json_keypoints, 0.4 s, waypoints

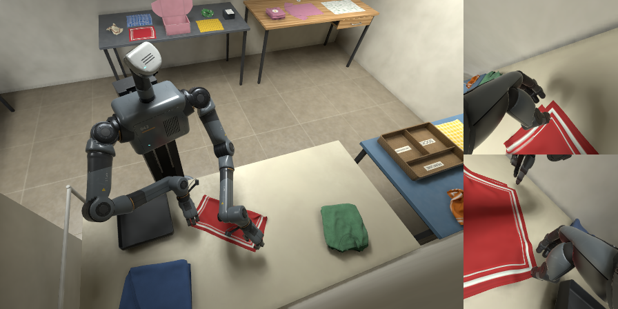R 411 -40 71, -1 0 -100, 99 -16 -1, 32, tips 17 23 124, 26 71 125, 6 71 125, -15 71 121. L 693 131 74, 0 0 -100, -92 -39 0, 31, tips 17 -23 123, 26 -71 125, 6 -71 124, -13 -40 67. Base. Camera 869 -169 1252, -46 36 -81, 57 82 4
{"right": {"points": [412.2, -40.2, 190.6, 385.6, -35.7, 70.8, 436.7, -44.2, 70.3], "thumb": [16.7, 22.7, 123.8], "index": [25.7, 70.9, 124.6], "middle": [5.6, 71.1, 124.7], "ring": [-14.7, 70.9, 121.1]}, "left": {"points": [692.6, 131.1, 194.1, 669.0, 121.0, 74.2, 716.1, 140.8, 74.1], "thumb": [16.6, -23.2, 123.1], "index": [25.7, -71.2, 124.8], "middle": [5.6, -70.6, 124.3], "ring": [-13.1, -40.1, 66.7]}, "base": [0.0, 0.0, 0.000]}

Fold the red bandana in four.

{"right": {"points": [415.0, -49.1, 188.8, 388.4, -45.1, 69.1, 439.3, -52.7, 68.6], "thumb": [17.3, 22.8, 123.5], "index": [25.7, 71.0, 125.0], "middle": [5.6, 70.7, 124.8], "ring": [-15.2, 70.8, 121.1]}, "left": {"points": [695.7, 121.3, 192.8, 673.5, 109.6, 72.7, 719.4, 132.6, 73.0], "thumb": [16.6, -22.9, 123.1], "index": [25.5, -71.4, 124.8], "middle": [5.6, -70.7, 124.4], "ring": [-13.1, -40.0, 66.2]}, "base": [0.2, 0.0, 0.000]}
